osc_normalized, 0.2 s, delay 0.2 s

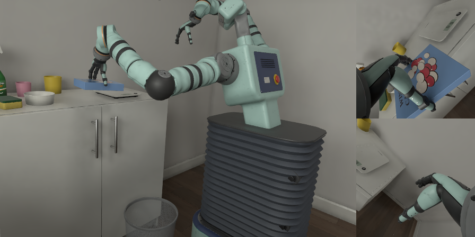R 467 36 1093, 0 0 -100, 100 0 0, 81, tips 13 -10 103, 18 89 104, 3 90 105. L 450 540 899, 2 0 -100, -99 12 -2, 81, tips 13 20 98, 18 -98 98, 3 -98 100. Camera -470 1090 1039, 64 -72 -25, -73 -68 7

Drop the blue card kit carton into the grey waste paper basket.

[0.001, -0.003, 0.000, 0.000, 0.000, 0.000, -1.00, 0.000, 0.000, 0.000, 0.000, 0.000, 0.000, 0.000, 0.000, 0.000, -0.264, -0.035, -0.137, -0.005, 0.002, -0.035, -1.00, 0.000, 0.000, 0.000, 0.000, 0.000, 0.000, 0.000, 0.000, 0.000]
